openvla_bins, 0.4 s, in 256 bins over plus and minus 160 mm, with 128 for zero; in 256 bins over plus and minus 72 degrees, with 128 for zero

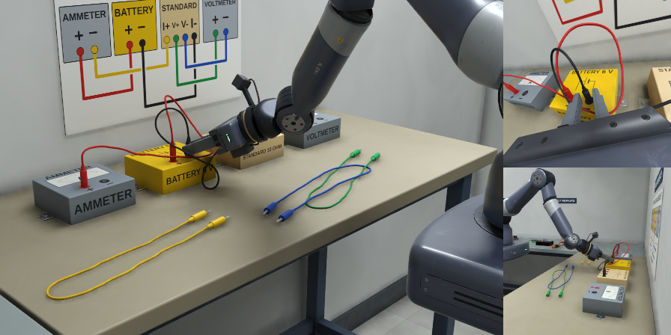R -113 -39 1329, -85 29 43, 35 -30 89, 22. Camera 472, 1 -94 -33

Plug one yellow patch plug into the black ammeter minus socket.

145 120 118 127 126 124 51
